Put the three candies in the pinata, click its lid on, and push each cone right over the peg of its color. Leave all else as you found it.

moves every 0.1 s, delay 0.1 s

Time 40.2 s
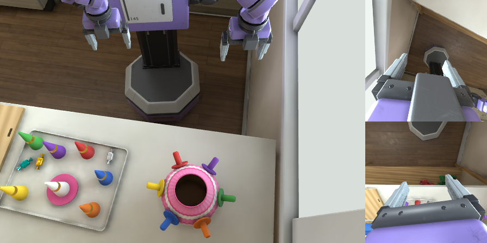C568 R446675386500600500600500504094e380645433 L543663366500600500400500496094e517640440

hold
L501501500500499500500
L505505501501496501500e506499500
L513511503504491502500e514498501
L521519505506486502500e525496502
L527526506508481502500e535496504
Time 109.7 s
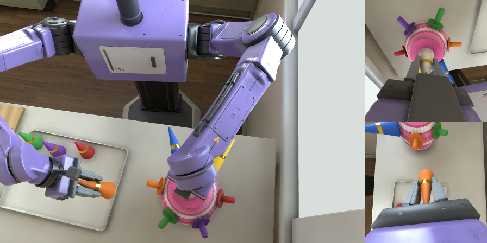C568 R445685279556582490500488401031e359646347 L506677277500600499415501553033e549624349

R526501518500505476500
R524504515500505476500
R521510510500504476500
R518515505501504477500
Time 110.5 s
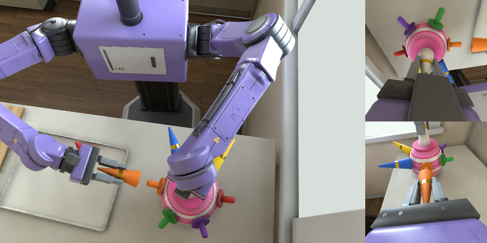C568 R460690287589542482483492402031e347667351 L506677277500600499415501553033e549624349

hold
hold
hold
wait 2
R501501498
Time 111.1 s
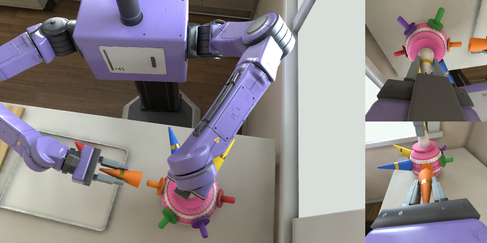C568 R461691287591538481482493402031e346669351 L506677277500600499415501553033e549624349

hold
R501501498
hold
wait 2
R509504497500500499500
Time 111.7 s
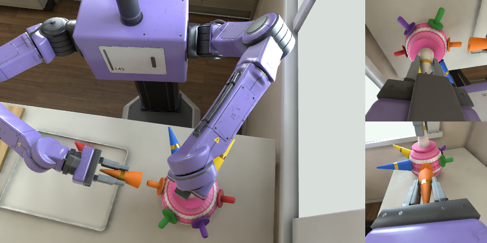C568 R461691286591538481482493402031e346669350 L506677277500600499415501552033e549624349

R518507495
R522509494
R520508495e513498487
R517507496e512497489
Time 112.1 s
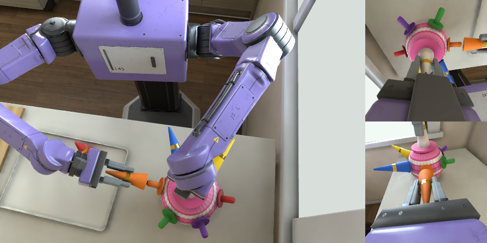C568 R465693285591537481482493402031e349670347 L506677277500600499415501552033e549624349

R515506497e511498490
R516506497e511500490
R516507496e511502490
R517507496e512500490
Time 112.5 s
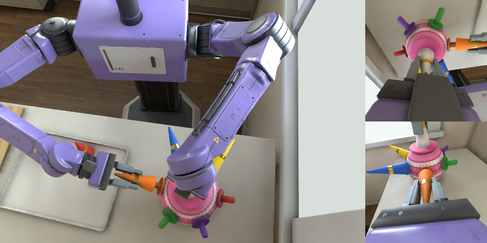C568 R471695284591537481482493402031e353669343 L506677277500600499415501552033e549624349

R516507497
R511505498
hold
hold
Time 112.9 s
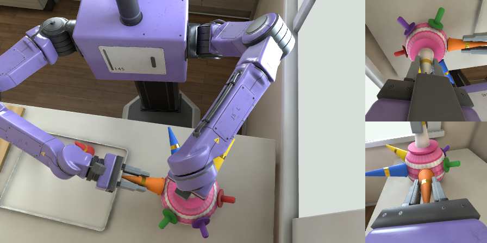C568 R475697283591537481482493402031e356669341 L506678277500600499415501552033e549624349

hold
R506502499500499500525
hold
hold
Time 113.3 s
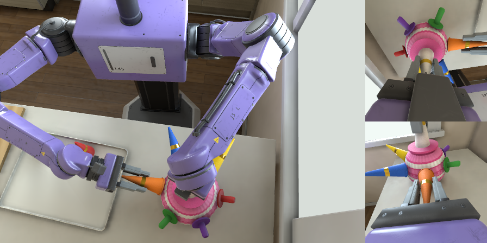C568 R476697283591537481482493402049e357670340 L506677277500600499415501552033e549624349

hold
R496499501
R484494503
R468488506500501501500
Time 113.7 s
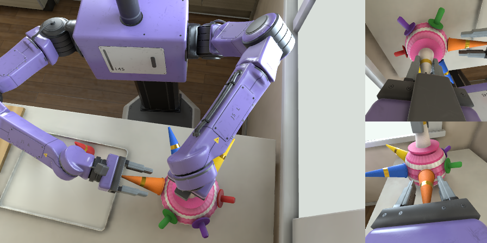C568 R476698283591537481483493402056e357670340 L506678277500600499415501552033e549624349

R450485510501501504500 L499503501
R440486516502500509497 L499499501501501499500
R436490521504500515500 L499498501501506500500
R436493525505500520500 L500498501500512500500
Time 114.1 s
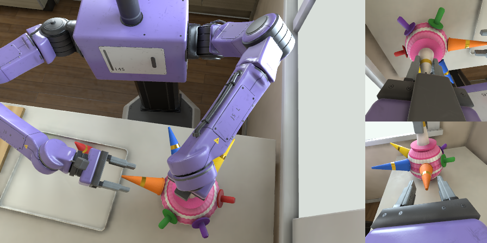C568 R462693286589541481482493402055e347668350 L506678277501600499415501553033e549624349

R437496527505500523500 L500498501500518500500
R437498528505499524500 L501498502500521500500
R436498527505499524500 L500498501500523500500
R435498527506500524497 L499498501500523500500
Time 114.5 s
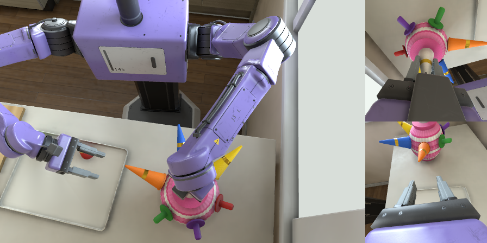C568 R439691295576562483484494402053e339662364 L506678277500600500426500568033e550625348

R435497527506500525500 L499498501500523499500
R436498527506500525500 L500498501500523499500e507508495
R436497527506499525500 L500498501500523500500
R435496527506500525497 L501498501500523500500
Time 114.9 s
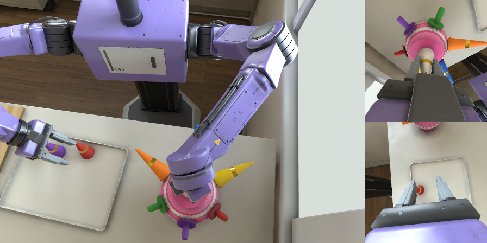C568 R417691304556582488485495401050e334660375 L505677277501600499449501586033e552627347

R434496528506500525500 L500498501500522500500
R434497528506500525500 L500498501500523500500
R435502527506500525500 L500498501500523500500
R438507526506500524500 L500498501500522500500
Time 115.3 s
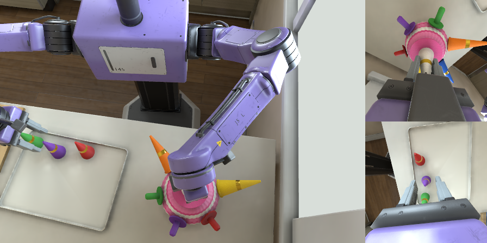C568 R394689314530595494486498401047e332662383 L506677277500600499476501597033e555630345

R449515521505500521500 L500498501500519500500
R463519516504500517500 L500498501500515500500
R478515510503500511500 L500498501500509500500
hold
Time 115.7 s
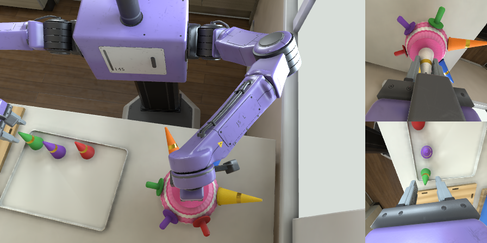C568 R375694321505600499487500401047e330666389 L506677277500600500500500600033e556632344

R497502502
hold
hold
hold
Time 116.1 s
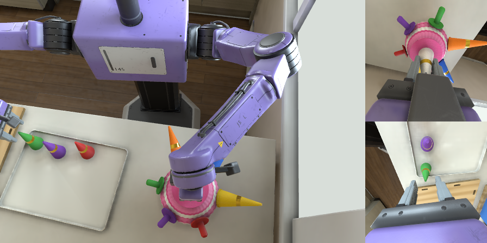C568 R373696322500600501487501401047e330667390 L506677277500600499504501600033e556632344

hold
R500499502
R499499502
hold
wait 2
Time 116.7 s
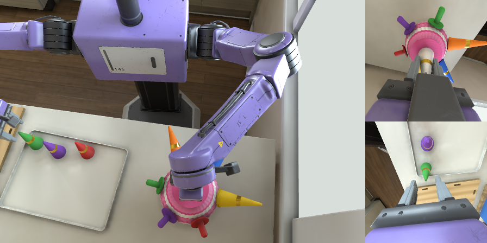C568 R373695323500600501487501401047e330667390 L506677277500600499504501600033e556632344

R501514501499500500500 L500503501
R502529501499500500495 L500507501
R501544501 L500508501
R501549500500500500497
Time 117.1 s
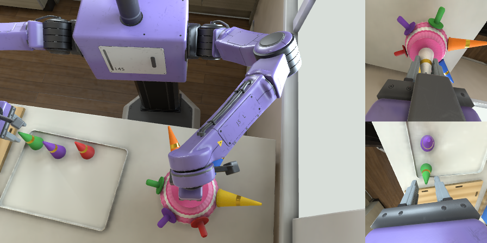C568 R373702323500600500486500401042e329669391 L505677278500600499504501600033e556632344

R501544499
R502535499
R501520500
hold
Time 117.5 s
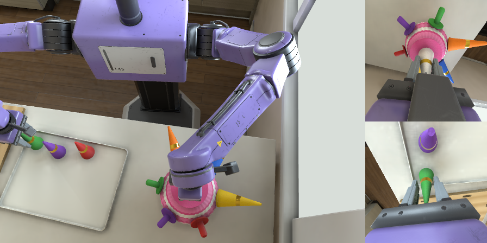C568 R373717323500600500487500401039e329675393 L505678277500600499504501600033e556632344

hold
R501500499500500500496
hold
R501500499500500500496
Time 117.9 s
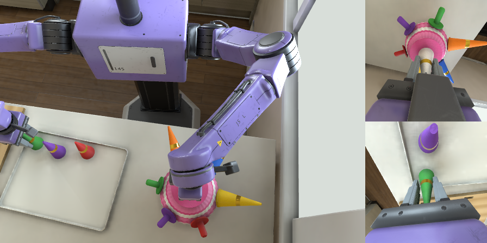C568 R373718323500600500487500401035e329676393 L505678277500600499504501600033e556632344

hold
R501499500500500500496
hold
R501497499500500500496
R501483499
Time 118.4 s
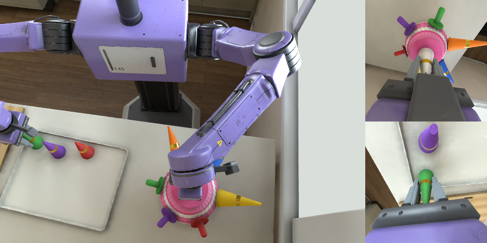C568 R373718323500600500487500401031e329676393 L505678277500600499504501600033e556632344

R501466499499499499505
R502449499499499497500
R505440499499498495500
R515439494498497491500
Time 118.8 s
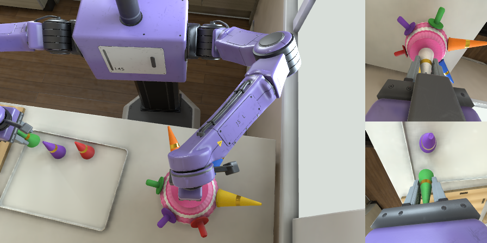C568 R373708323502600499487499401031e329673392 L505678277500600499504501600033e556632344

R528445488496496488500
R545461481495495484500
R557477476493495481500
R564490473492495479500
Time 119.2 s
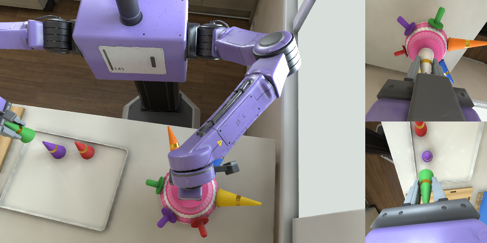C568 R381688320515599495491496400031e331664388 L505678278500600499504501600033e556632344

R566496472492495478500
R567498472492494477500
R567499472491494477500
R566499472491494477500
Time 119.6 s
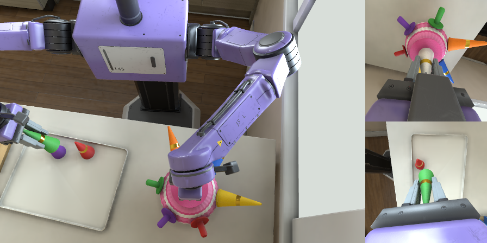C568 R403686310539591489497489401031e333658381 L505678277500600499504501600033e556632344

R565498472491495478500
R565498472492495478500
R566497472492495478500
R566498472491495477500
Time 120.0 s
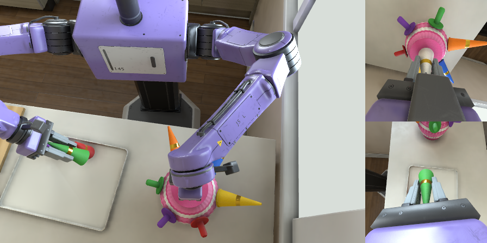C568 R426685301562577484500479402031e337656371 L505678277500600499504501600033e556632344

R565499473491495477500
R561504475491495478500
R556509478491495479500
R542518483492497481500
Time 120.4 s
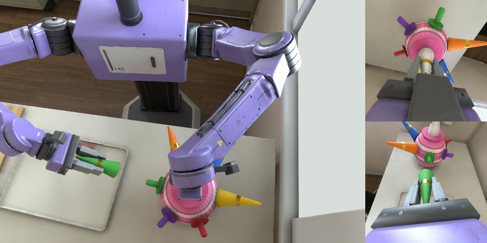C568 R449684292581556482500470405031e343658358 L505678277500600499504501600033e556632344

R528523490493498485500
R513519495496500491500
R505511498498500496500
hold
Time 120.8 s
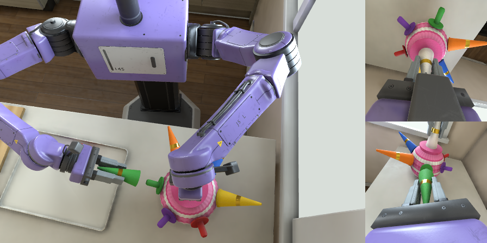C568 R460690287590539481497462408031e346668351 L505678277500600499504501600033e556632344

hold
hold
hold
R501500500
R506502499500500499500
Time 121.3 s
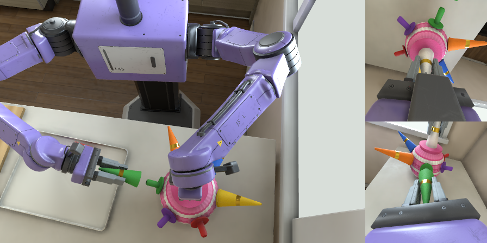C568 R460691287591538481496462408031e346669351 L505678277500600499504501600033e556632344

R515506496500499498500
R521509494500499498500
R522510493
R519508495
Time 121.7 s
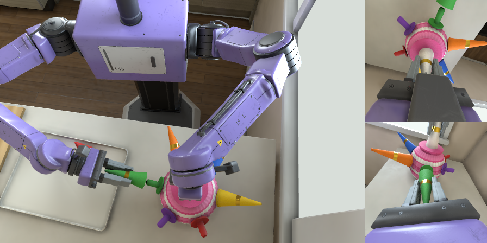C568 R465693286591536482497462408031e348670348 L505678277500600499504501600033e556632344

R517508496
R516507497
R518507497
R518507497
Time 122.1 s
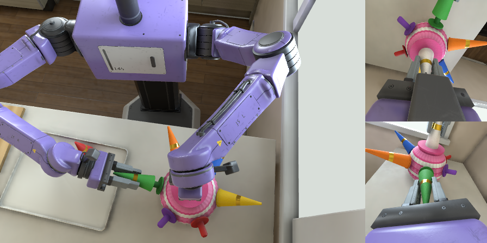C568 R470695285592536481496462408031e352671344 L505678277500600499503501600033e556632344

R518507497
R516506498
hold
hold
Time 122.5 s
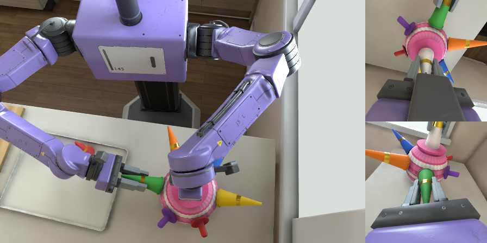C568 R475697283591536481496462408031e356671341 L505678277500600499503501600033e556632344

R506502500
hold
hold
R506503500500500500525
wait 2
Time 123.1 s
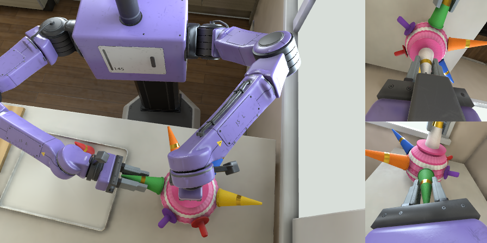C568 R475697284591536481496461408045e356671341 L505678277500600499503501600033e556632344

R500500499
R491496501
R477490504
R460484507e472495526 L501505500e502504498
